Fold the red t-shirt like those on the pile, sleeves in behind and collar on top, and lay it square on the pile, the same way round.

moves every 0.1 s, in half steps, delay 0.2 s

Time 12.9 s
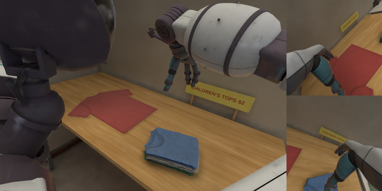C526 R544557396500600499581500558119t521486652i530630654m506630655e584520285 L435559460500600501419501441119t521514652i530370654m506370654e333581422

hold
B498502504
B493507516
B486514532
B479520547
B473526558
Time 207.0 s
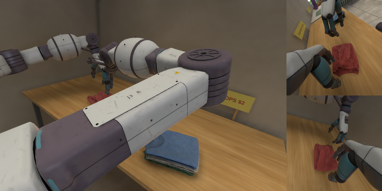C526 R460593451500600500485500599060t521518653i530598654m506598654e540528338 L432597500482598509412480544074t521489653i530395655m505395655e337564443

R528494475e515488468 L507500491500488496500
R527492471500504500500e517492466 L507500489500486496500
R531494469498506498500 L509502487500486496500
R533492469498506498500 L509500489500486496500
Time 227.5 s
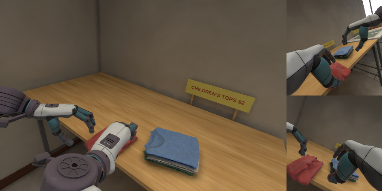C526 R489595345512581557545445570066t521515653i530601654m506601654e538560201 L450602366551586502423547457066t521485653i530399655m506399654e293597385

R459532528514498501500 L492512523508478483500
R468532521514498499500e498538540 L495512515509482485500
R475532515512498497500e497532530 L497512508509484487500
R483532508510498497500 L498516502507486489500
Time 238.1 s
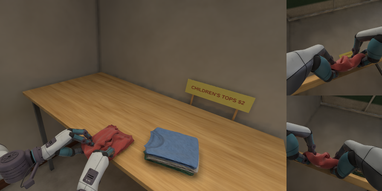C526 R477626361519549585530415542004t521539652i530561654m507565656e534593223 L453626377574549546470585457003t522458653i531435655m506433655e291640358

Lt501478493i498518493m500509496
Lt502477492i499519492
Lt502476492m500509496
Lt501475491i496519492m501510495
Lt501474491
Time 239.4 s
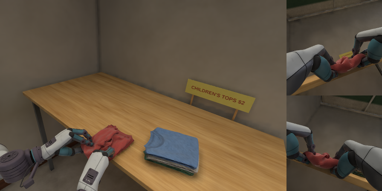C526 R476626361519549585530415542004t521539652i530561654m507565656e534593223 L453626377574549545469585457002t520458653i530437655m506435655e291639358

hold
R500504500
R500498502496498502500 L502500504496500502500e503490510
R500492502492498505500 L503494506494500505500e504484518
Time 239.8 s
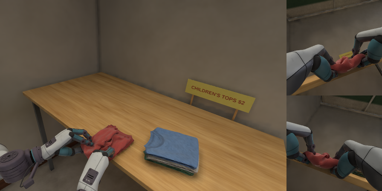C526 R477626361519549585530415542004t521539652i530561654m507565656e534593223 L453626377574549545469585457002t520458653i530437655m504436655e291639358

R500488502491500507500 L503490508492500505500e506482520
R502484504491500507500t503523492i499482492m500488494 L505486506490500505500t504472490i499519491m502510495
R504480504491500507500t502516495i499487494m499491495 L505480506491500507500t503479494i499515494m502507497
R504480504491500507500t501511497i500490496m499493496 L505478506489500507500t503485496i500512496m502506498
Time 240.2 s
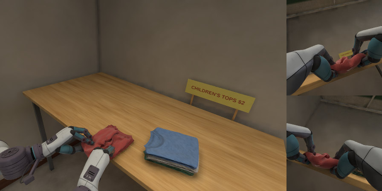C526 R476624361517554583533418546003t521539652i530561654m507563656e535591223 L453624378573553543467582454001t520458653i530437655m504436655e291637361

R504476504489500507500 L505476506489502507500
R505474506487500507500m501494497 L505476508489502509500t503484496
R505472506487500509500t502513497i500489496 L505474510489500509500t503482495m501507496
R505470508487500509500t502516496i500487495m501493496e507460505 L505472510487500509500
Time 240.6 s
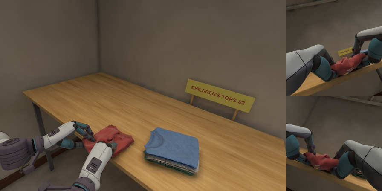C526 R477620362514561578538424553004t521538652i529562655m505562655e536586222 L454620379570560538463577448002t520459654i530438655m506436656e294632366

R507468507487500509500t502519495i499485494m501492496 L505470510485500510500t502483495m501506497
R507468509485500510500t502522493i498484493m501491495 L505468512485500512500t503480494i499512495m500507496
R509468509485500510500t503525492i498483492m501490495 L507466511487500511500t503481495m500506497e524458536
R509466511485500510500t504528491i501481492m501489495 L507464513485500512500t503480494m500507496
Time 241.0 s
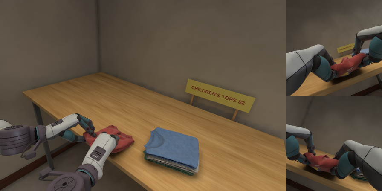C526 R478614364509569572543432560004t521537653i529560654m506562655e537578223 L455615381565569532458568440002t520460654i530438655m506436655e297626372

R511462513485500512500 L507464513485500512500t503477493i498513495
R511460513483500512500e503448508 L510462515485502512500t504474492i498515494m501508496
R514458515483500512500m501490494e501444510 L512460519483502512500t503475492i499514494
R514458517483502510500e501446512 L512458523483502512500t504474492i499515494
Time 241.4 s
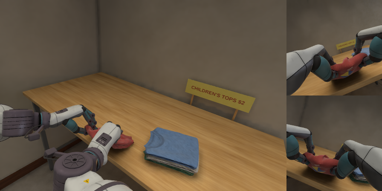C526 R480607366503577564548443566003t521537653i529559654m506561655e538570224 L456607383559577524452558434002t520460654i530439654m505437655e303618379

R516456517483504512500e496448519 L514456523483504512500t504472490i498517492m501509495
R516454519483506512500t504529490 L517454526483506514500t504469488i497520491m501510494
R518454518483506512500 L519454528483506514500t505468488i499521491m501511494
R520454518483508512500 L519456528483508512500
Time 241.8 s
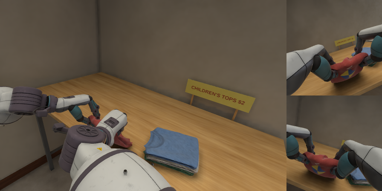C526 R483599369497584554554456572003t521537653i529559654m506561655e538559226 L459599387553584512446544428002t519459654i529437655m505437655e309609385

R518456518483508512500 L521456528485508512500t504471490i498519492m502510495
R516456519485508512500e492456523 L523456530487510511500t504469489i497519492
R516458519487510511500t504526492i500484493m501491495e492458523 L523460530487510511500t505468488i498520491m502511495
R516462517489512509500t504528491 L523462528487512511500
